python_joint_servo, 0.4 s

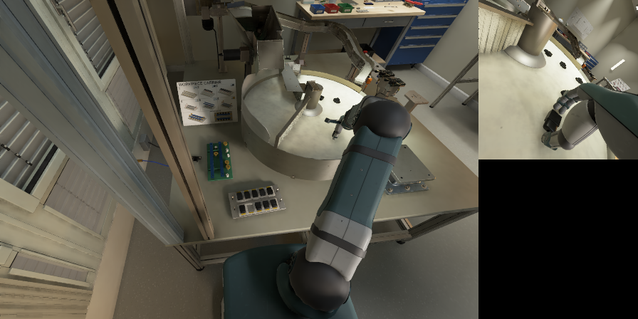R joints 33 50 80 9 3, 666 -371 249, 8 -2 -100, 82 -57 8, 49, tips 16 16 124, 24 79 125, 7 80 125. Torso joints 724. Base. Camera 15 166 919, 62 -5 -79, -8 -100 0
arm.servo_j([0.573, 0.877, 1.390, 0.153, 0.048])
arm.gripper.move(0.049)
arm.move_thumb(0.016, 0.016, 0.124)
arm.move_index(0.024, 0.079, 0.125)
arm.move_middle(0.007, 0.080, 0.125)
torso.move(0.724)
base.move(0.000, 0.000, 0.000)

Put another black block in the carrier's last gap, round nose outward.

arm.gripper.move(0.035)
arm.move_thumb(0.016, 0.023, 0.124)
arm.move_index(0.024, 0.072, 0.125)
arm.move_middle(0.007, 0.073, 0.125)
base.move(0.000, 0.000, 0.001)
